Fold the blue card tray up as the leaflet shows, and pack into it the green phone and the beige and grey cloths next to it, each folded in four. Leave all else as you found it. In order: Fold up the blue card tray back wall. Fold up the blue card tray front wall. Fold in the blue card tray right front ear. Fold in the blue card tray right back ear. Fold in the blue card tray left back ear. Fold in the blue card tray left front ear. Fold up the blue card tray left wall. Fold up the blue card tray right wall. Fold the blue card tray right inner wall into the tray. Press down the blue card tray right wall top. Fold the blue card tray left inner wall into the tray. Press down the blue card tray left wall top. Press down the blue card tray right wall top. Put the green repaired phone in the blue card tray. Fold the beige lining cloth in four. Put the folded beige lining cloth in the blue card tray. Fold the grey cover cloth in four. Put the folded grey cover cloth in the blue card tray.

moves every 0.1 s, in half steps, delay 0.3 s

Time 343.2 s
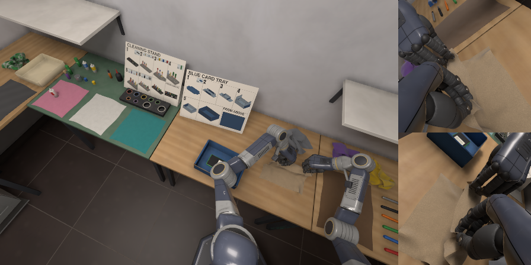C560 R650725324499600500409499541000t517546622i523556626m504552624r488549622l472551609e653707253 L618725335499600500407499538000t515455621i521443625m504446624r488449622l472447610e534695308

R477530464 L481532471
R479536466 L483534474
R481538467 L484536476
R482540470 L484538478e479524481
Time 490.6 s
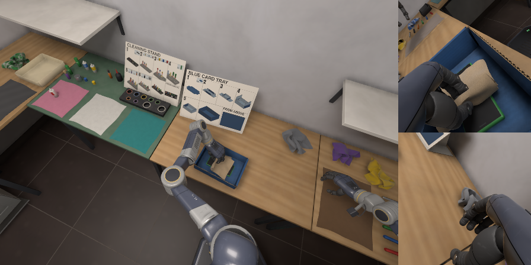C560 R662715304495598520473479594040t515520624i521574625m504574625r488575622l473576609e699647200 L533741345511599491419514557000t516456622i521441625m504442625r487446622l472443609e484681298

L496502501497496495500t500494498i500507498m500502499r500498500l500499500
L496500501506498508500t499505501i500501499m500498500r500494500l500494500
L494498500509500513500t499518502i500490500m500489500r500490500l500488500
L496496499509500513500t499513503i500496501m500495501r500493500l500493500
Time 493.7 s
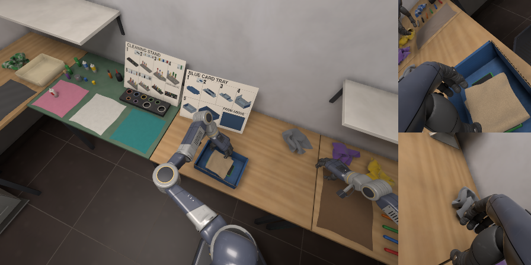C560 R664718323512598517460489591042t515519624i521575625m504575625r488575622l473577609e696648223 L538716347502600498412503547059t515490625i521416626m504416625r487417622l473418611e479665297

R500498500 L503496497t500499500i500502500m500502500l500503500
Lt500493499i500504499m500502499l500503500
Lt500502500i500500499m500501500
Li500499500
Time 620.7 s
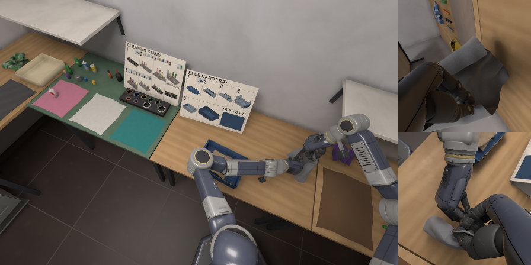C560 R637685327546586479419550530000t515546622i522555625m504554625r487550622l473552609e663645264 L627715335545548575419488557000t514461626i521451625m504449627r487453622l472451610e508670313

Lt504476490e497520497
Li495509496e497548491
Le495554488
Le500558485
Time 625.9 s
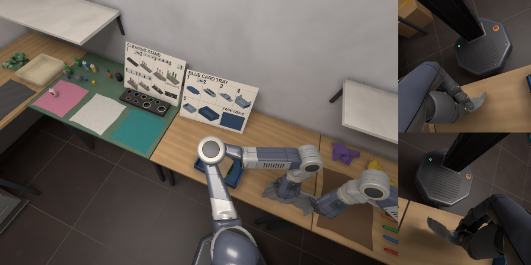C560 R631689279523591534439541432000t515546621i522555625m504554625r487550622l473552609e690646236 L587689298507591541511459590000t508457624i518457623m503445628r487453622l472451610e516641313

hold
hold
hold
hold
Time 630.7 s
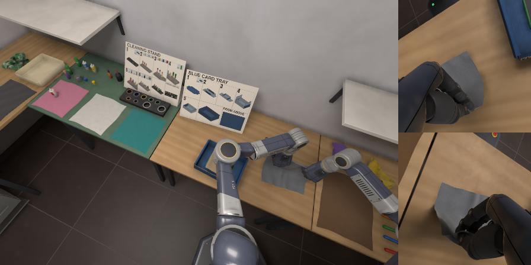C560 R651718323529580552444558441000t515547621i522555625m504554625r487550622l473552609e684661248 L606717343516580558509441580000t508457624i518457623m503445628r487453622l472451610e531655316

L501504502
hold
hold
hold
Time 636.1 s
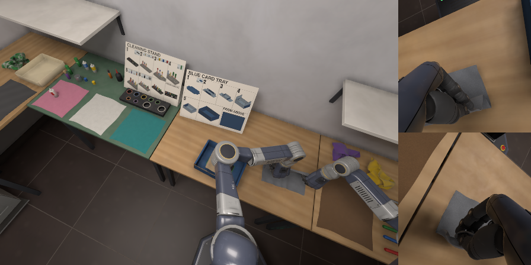C560 R655728318521582553451556433000t515547621i522555625m504554625r487550622l472553610e687666243 L605727333508582557499443582000t508457624i518457623m503445628r487451623l472451610e530660316

R509486519502502499500 L506486523
R507492512 L502492515
L500496508502500499500
R500498500502500501500
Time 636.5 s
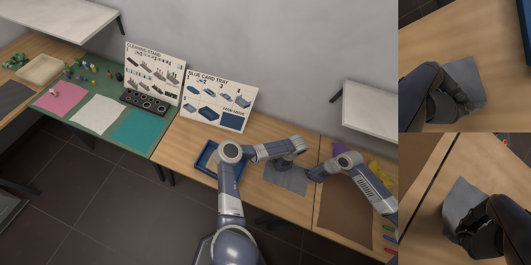C560 R658723324523580555452558435000t515547621i522555625m504554625r487550622l472553610e685664246 L608722339510580559500441581000t508457624i518457623m503445628r487451623l472451610e533658316

hold
hold
R501500496
R501502496e500496500 L498500499
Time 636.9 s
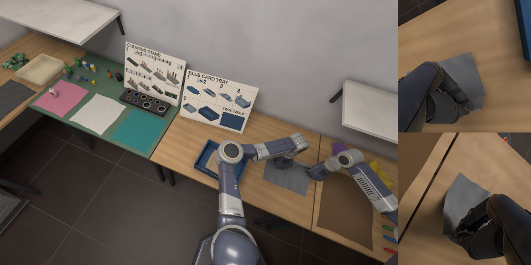C560 R658722326523580555451559435000t515547621i522555625m504554625r487550622l472553610e685663247 L608721341510580560500440580000t508457624i518457623m503445628r487451623l472451610e533658316

R502504499499500498500 L499500502
R504506499498502493500 L501500504499502498500
R506512500497502491500 L505500506499504496500
R506514500495502488500 L505500506499504496500
R503514497494504486500 L501502502497504495500
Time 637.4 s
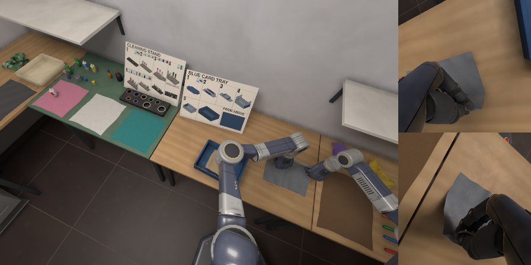C560 R659723326525580555452560435000t515547621i522555625m504554625r487550622l472553610e684662248 L609721342511580559500440580000t508457624i518457623m503445628r487451623l472451610e534658316

R500510492493504488500 L499506496499504496500
R496508486494502492500 L493508488500504500500
R492506477495500494500 L488508478499504502500m501513494
R490506470495500494500 L486508469499504504500
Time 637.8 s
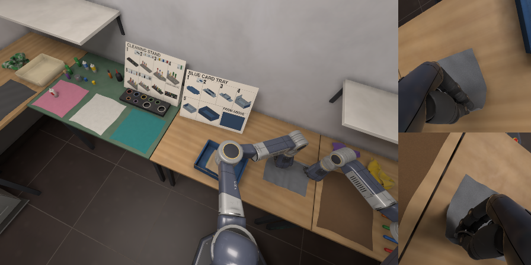C560 R660726326534579550457561434000t515547621i522555625m504554625r487550622l472553610e681662251 L610722343516580558501441581000t508457624i518457623m503445628r487451623l472451610e533659316

R491506468495500494500 L487510467499504504500
R490510472497500497500e502496499 L488514469497502503500
R491512474496502499500e502500499 L489516474e496500501
R492512477496502499500e503506497 L489518474498500501500e493504502
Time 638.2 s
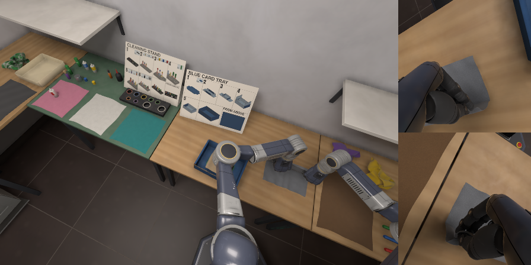C560 R659728320538579547459560431000t515547621i522555625m504554625r487550622l472552610e682662250 L608724337516581557505442581000t507457624i518456623m502445628r487451623l472451610e531660316

R492516479496500499500 L489518476498500501500e491508502
R493518481496500499500 L488518478
R494514486 L491516483498500501500
R495510488498500499500 L493512488
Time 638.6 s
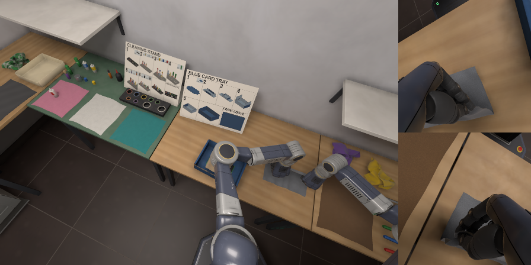C560 R657731315539580545459559430000t515547621i522555625m504554625r487550622l472552610e683663249 L606728331515582555506443582000t507457624i518457623m502445628r487451623l472451610e529661316

R496506493 L496506493
hold
R499500498
hold
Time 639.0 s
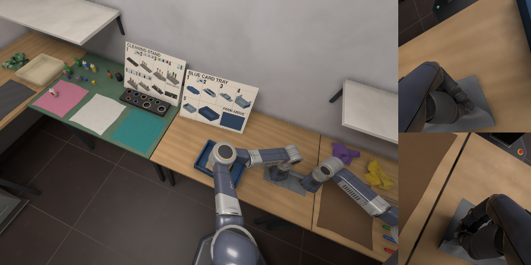C560 R656734313540581543460558429000t515547621i522555625m504554625r487550622l472552610e683664249 L604731329514583554507444583000t507457624i518457623m502445628r487451623l472451610e528662316

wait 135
R499500496 L497502495
R497500491 L496504493
R496504486499500502500 L493508488498498499500
R495506482 L492512485
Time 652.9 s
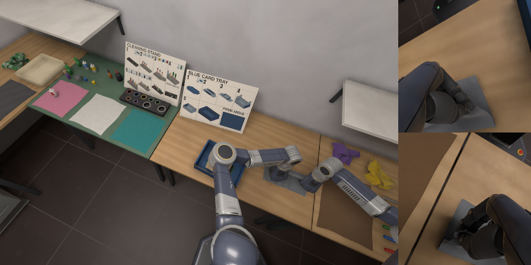C560 R656734313540581543460558429000t515547621i522555625m504554625r487550622l472552610e683664249 L604731328514583554507444583000t508457624i518457623m502445628r487451623l472451610e528662316

R494508479499500504500 L493516483498500501500
R494512479499502504500 L493518483
R494514479499502504500 L493520483498500501500
R494516479498500506500 L492520485496498501500
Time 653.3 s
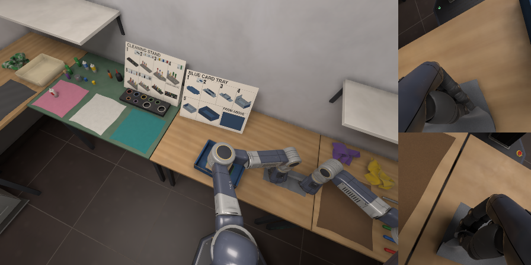C560 R654735310539581543459557429000t515547621i522555625m504554625r487550622l472552610e684665247 L603734326514583554506445584000t508457624i518457623m502445628r487451623l472451610e527664316

R496516480498500508500 L494520486495498503500
R496516484498500508500 L493522488
R497518489498500506500 L495522490498500501500e504510499
R498516491498502506500 L494518492498500501500e504508499
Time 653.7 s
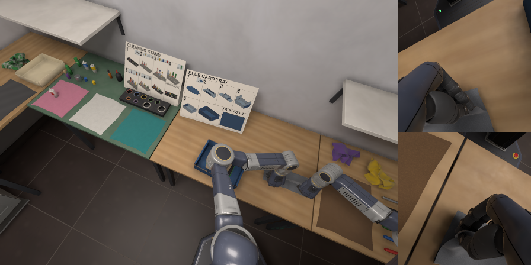C560 R653739306536583542456555429000t515547621i522555625m504554625r487550622l472552610e686668245 L602738322513585551506448585000t508457624i518457623m502445628r487451623l472451610e527667316

R500512494 L495512494e504508499
R501508496499500502500 L497510497e500502500
R501504498 L496506499498500499500e500502500
hold
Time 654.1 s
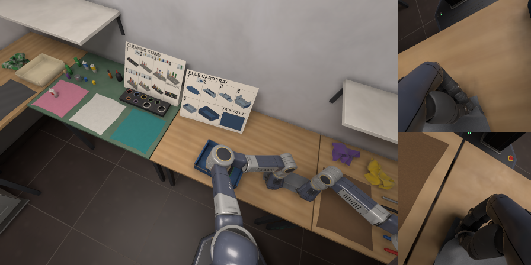C560 R652743304532586540453552428000t515547621i522555625m504554625r487550622l472553610e687671243 L601743320512586550507450586000t508457624i518457623m502445628r487450623l472451610e527669316

hold
L498498499
hold
R502500494 L496502499
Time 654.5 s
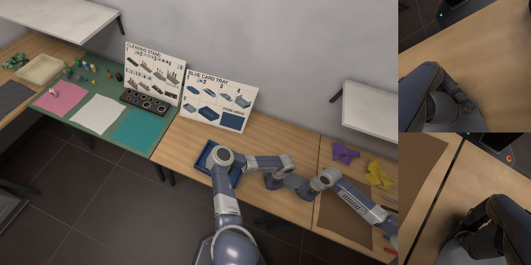C560 R652744304532586540453551428000t515547621i522555625m504554625r487550622l472553610e687671243 L601744320512587549507450586000t508457624i518457623m502445628r487450623l472451610e527669316

R502502494 L494504498t509478491
R503500497t502507497i499492497m500498499r500502500l500501500e503494497 L496500501t509485494i502503499m502509495r501500499l500497500
R506498500t501496501i499499499m500502500r500507500l500505500 L496496505t508494498i502497501m502505496r501498499l500495500
R507496504t500485503i499507500m500508501r500513501l500508500 L498494508t507510500i501484502m502491499r501493498l499484501
R505494506t501487503i499505500m500505500r500508500l502506499 L498494508t507503501i501488503m501501497r500497499l500495500
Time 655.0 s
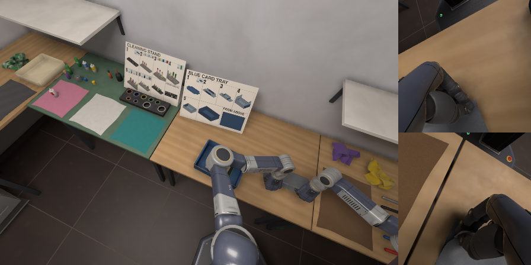C560 R652744303532586540453551428000t515547621i522555625m504554625r487550622l472553610e687671243 L601744320512587549507450587000t508457624i519457623m502445628r487450623l472450610e527669316

R501494504t501481502i500512500m500511500r500511500l501510499 L500494506t507513501i502478501m501494497r500489499l500492500
R501494502t500494501i500504500m500503500r500503499l500506500 L499494504t504505500i501490500m500500498r500495500l501499499
R504494493t500493500i500507500m500507500r500507500l500509500 L492496500t500511500i500488500m500490500r500491500l501491499
R507496483t500498500i500503500m500503500l500505500 L482496497t499503500i500498501m500496501r500496500l501495499
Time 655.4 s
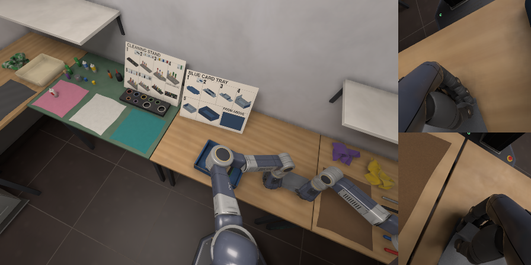C560 R653743304532586540453551428015t515532624i521562625m504562625r487561622l473562609e687670243 L600743322512587549507450587005t515463625i521444625m504443625r487444622l472441610e526669316

R510498480t500497500i500504500m500505500r500505500l500505500 L478496496t499508500i500495500m500491500r500491500l500491500
R512498481t500498500 L476498495i500497500m500495500r500494500
R508498480 L477498493
R509496478 L478496491
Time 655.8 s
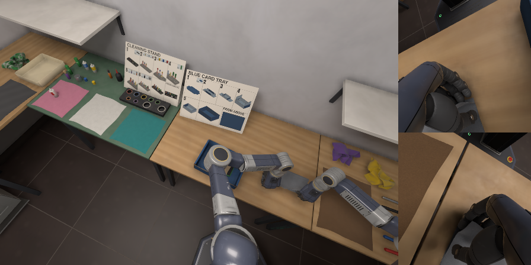C560 R655743302532586540453551428027t515526625i521568625m504568625r487568622l473570609e688670241 L597743321512586549507450586022t515471624i521434626m504435625r487435621l473433609e523669316

R508494475 L476494489
R508492475 L476492489
R506484479 L481484492
R507474485e508482488 L485476495e492484500
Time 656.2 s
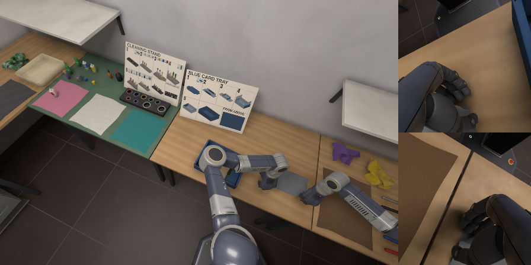C560 R657742297532586541453551428030t515525625i521569625m504570625r487570621l472571609e691670236 L592742320512586549507450586030t515476624i521431625m504431625r487430622l472429609e518668315

R506470487e507480490 L485472493e490478499
R503474489e505488491 L487474494i500499500m500499500r500499500l500499500
R503482490501506502500e505496489 L495480494498496499500
R502488492503512505500t500499500i500501500r500501500l500501500e506498487 L501488496496490499500t500502500i500497500m500497500r500497500l500497500
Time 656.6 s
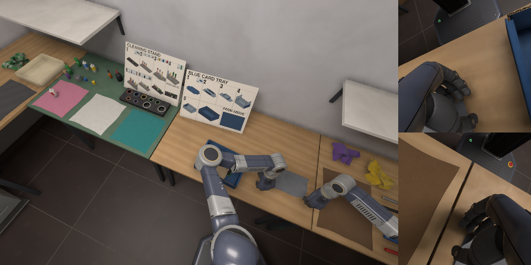C560 R659738294532586541453551428030t515525625i521569625m504570625r487570621l472571609e693667233 L589738319512586549507450586030t515476624i521431625m504431625r487430622l472429609e515666315

R504490495504518507500e507502483 L506488495494486498500r500498500
R504486495505524510500 L507486496492482498500t500504500i500496500m500496500r500496500l500496500
R505484491505530512500t500499500 L512486495490478497500
R505480491507534512500t500499500i500501500m500501500r500501500l500501500 L516484496489476495500t500504500i500497500m500497500r500496500l500496500
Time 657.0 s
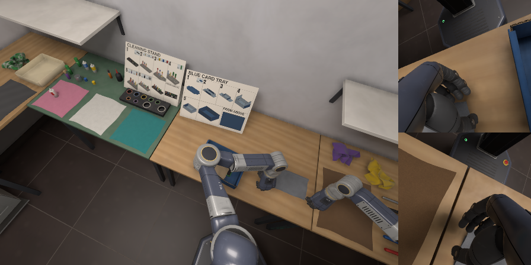C560 R660734292532586539446551433031t515524624i521570625m504570625r487570621l472572609e695666229 L589734318510588547501453588034t515477624i521429625m504428625r487428622l472426609e513664315

R503480490507534512500 L517484499489474495500t500504500i500497500m500497500
R502482492507534512500t500499500m500501500l500501500e510504467 L519486499489474495500t500504500i500497500m500497500r500497500l500497500
R502484494506534514500e507506471 L521488500489476495500t500504500i500496500m500497500r500497500l500497500
R504482495506534514500t500499500i500501500m500501500r500501500l500501500e508506465 L523490501489476495500t500504500m500497500r500497500l500497500
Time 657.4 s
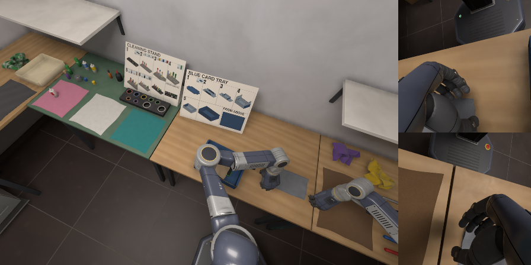C560 R661730290533588535426547452032t515523624i521571625m504570625r487571621l472573609e697667222 L592731317504591541483460590042t515481624i521425626m504425625r487424622l472422609e514665315

R502486492507534512500 L523494501490474497500t500504500i500496500m500496500r500496500l500496500
R504488493507534512500t500499500m500501500l500501500 L523498499489474497500t500503500i500497500
R504490493509534513500 L525500501489476495500t500504500i500496500m500496500r500496500l500496500
R504494493507534512500t500499500i500501500m500501500r500501500l500501500 L525504499489476495500i500497500m500497500r500497500l500497500e510508501
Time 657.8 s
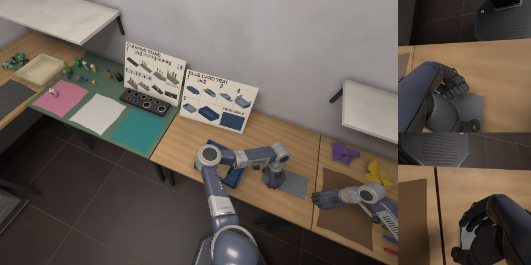C560 R662727289533589531412541475034t515523624i521572625m504571625r487572622l472574609e699669214 L597729317500594534465468588050t515486624i521421626m504421625r487420622l472418609e516667315

R502494492507534512500 L527506500489474495500t500504500i500496500m500496500r500496500l500496500
R502492492507534512500t500499500m500501500e500514465 L530506503491474495500t500503500i500497500m500497500r500497500
R502492494506534514500e500508466 L534506504489476495500t500504500i500496500m500496500r500496500l500497500
R501492496506534514500t500499500l500501500 L536506505489476495500i500497500m500497500l500498499
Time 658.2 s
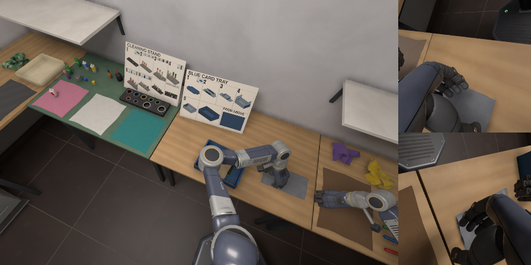C560 R663726288531591527405532502036t515522624i521572625m504572625r487573622l472575609e699672206 L603730317497597525447478582058t515490624i521417626m504417625r487416622l472413609e518669315

R501492496507534512500 L536508505489474495500t500505500i500496500m500496500r500496500l500497499
R501488496507534512500t501499500i500501500m500501500r500501500 L538508505491474495500i500497500m500497500r500497500l500497499
R499486498507534512500 L542508506491474495500t500505500i500496500m500495500r500495500l500494498
R499486498509534513500t500499500l501501500 L546510508489476495500i500497500
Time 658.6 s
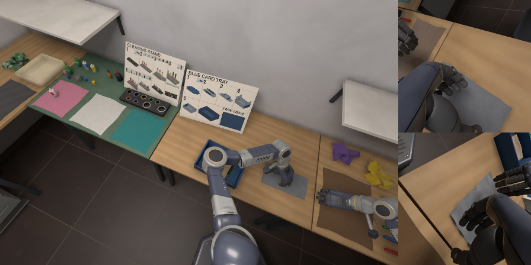C560 R663724287528593524407521529037t514521624i521573625m504573625r487573622l472575609e699675198 L611732318497599516431486571067t515494624i521412626m504412625r487412622l473412609e523672315

R501488498509534513500t500499500e496506472 L548512508489476495500t500504500i500496500m500496500r500496500l500496498
R499488498507534512500r500501500 L548512506489476495500t500504500i500496500m500497500r500497500l500497499
R498486499505532512500 L544510505491476495500t500504500i500496500m500496500r500496500l500497499e530508497
R498486499505526512500 L538508505493480496500i500497500l499496498e526502497
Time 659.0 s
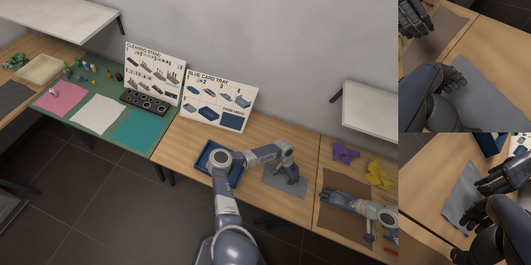C560 R663722286525594522416510553039t515520624i521574625m504574625r487574622l473576609e698677191 L622735319498600507418494558076t515499624i521408626m504407625r487407622l473406607e529676315

R498490499504520507500 L527506506495484496500
R499494498503514505500 L520504504497490497500
L510502503499496498500l500500501
R498498499502502501500 Ll501501501
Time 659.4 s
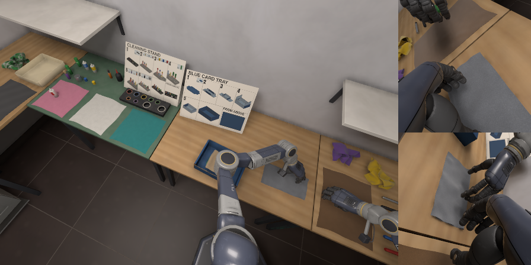C560 R664719286521596520428501570039t515520624i521574625m504574625r487575622l473576609e697678187 L631737321500600500410500544084t514503624i521403626m504404625r487403622l472403606e535678314

Ll501500500
L497498497500500500500l500499500
hold
L498500499
